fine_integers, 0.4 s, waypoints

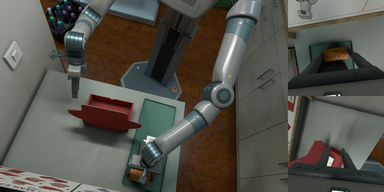R 679 -191 1012, 36 13 -93, -76 -53 -37, 44. L 813 266 873, 22 8 -97, 33 -94 0, 110. Base. Camera 960 189 1909, -44 -10 -89, -51 85 15
67892,-19068,101218,-24968,13288,-3738,4413,81307,26609,87289,-30388,-5157,-3586,10957,0,0,0

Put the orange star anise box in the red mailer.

67897,-19040,101229,-25101,13165,-3738,4413,81308,26633,87306,-30357,-5298,-3611,10138,15,-18,-5
